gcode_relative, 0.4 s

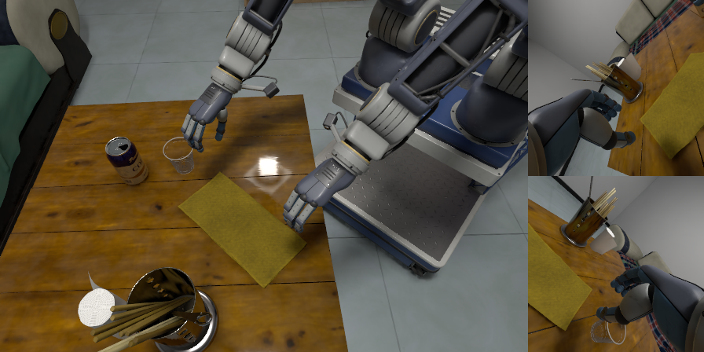R 696 -278 715, 23 0 -97, 97 -2 23, 39, tips 12 14 105, 17 66 105, 3 66 105, -11 66 102. L 701 -26 716, 28 -4 -96, -95 15 -28, 40, tips 12 -13 104, 18 -66 106, 3 -65 105, -11 -66 102. Camera 940 115 1217, -41 -40 -82, -67 74 -2

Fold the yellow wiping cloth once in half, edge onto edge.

T1 G91 G1 X-7.5 Y-0.2 Z2.8 A0.0 B-0.2 C0.0 S39.5
T2 G91 G1 X-8.0 Y0.2 Z2.5 A0.0 B0.0 C0.0 S40.0
